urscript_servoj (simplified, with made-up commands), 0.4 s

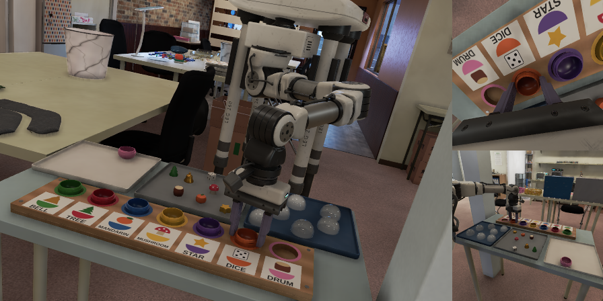R joints -62 95 96 80 -96 -85 -17, 790 226 34, 0 0 -100, 0 -100 0, 48. Torso joints 511. Base. Camera 1405 417 411, -87 -38 -32, -45 88 17
servoj([-1.0855, 1.6624, 1.6784, 1.4025, -1.6798, -1.4836, -0.3045])
rq_move(143)
set_torso([0.511])
set_base([0.000, 0.000, 0.0000])

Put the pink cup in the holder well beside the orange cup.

servoj([-1.0861, 1.6664, 1.6738, 1.4027, -1.6829, -1.4886, -0.3042])
rq_move(125)
